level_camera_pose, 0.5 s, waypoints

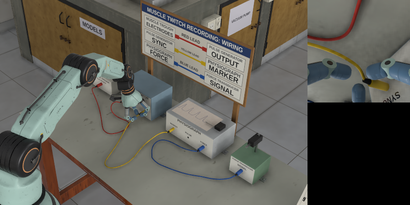R -64 1274 1635, 27 96 4, 65 -21 73, 22, tips 0 -19 133, 17 9 133, -16 9 132. Base. Camera 1308, 0 59 81, 100 -1 0
R484819659527596504565479573022t500500500i500500500m500500500 B500500500

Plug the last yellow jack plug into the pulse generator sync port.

R478808653527596504565479573022
